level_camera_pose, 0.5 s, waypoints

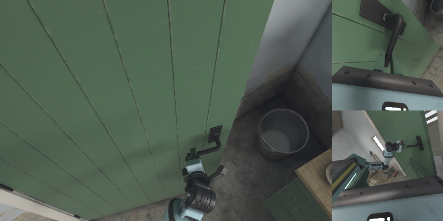R 456 953 85, -98 7 19, 20 34 92, 110. L 35 1129 335, -4 57 82, 24 80 -54, 16. Camera 2143, -5 91 40, 100 5 0
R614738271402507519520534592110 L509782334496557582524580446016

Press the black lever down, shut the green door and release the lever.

L516797335525555580570547446000
